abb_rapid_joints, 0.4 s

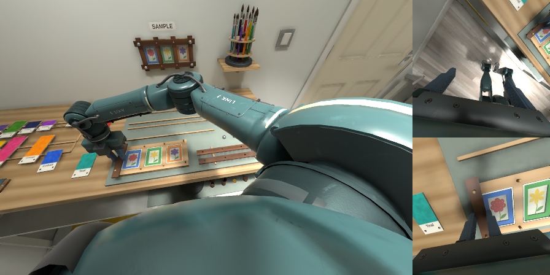R joints 85 2 -100 58 -89 79 87, 537 16 900, 0 -1 -100, -50 -86 1, 23. L joints 112 65 -85 126 -67 104 -116, 331 251 1129, 0 0 -100, 0 -100 0, 110. Torso joints 422. Base. Head -40 48. Camera 90 -51 1348, 51 -43 -74, -64 -77 0
T_ROB_R: MoveAbsJ [84.8,1.6,-99.8,57.9,-89.2,79.1,87.0], vmax, fine, tool0;
T_ROB_R: g_MoveTo 23.1;
T_ROB_L: MoveAbsJ [112.3,65.2,-85.3,125.5,-67.3,104.4,-116.3], vmax, fine, tool0;
T_ROB_L: g_MoveTo 110.0;
Set_torso [422.0];
Set_base [0.0,0.0,0.0];
Set_head [-40.0,47.9];

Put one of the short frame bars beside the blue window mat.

T_ROB_R: MoveAbsJ [84.5,1.5,-100.0,57.7,-89.3,78.9,86.9], vmax, fine, tool0;
T_ROB_R: g_MoveTo 34.1;
Set_base [0.1,0.2,0.0];
Set_head [-39.8,47.8];
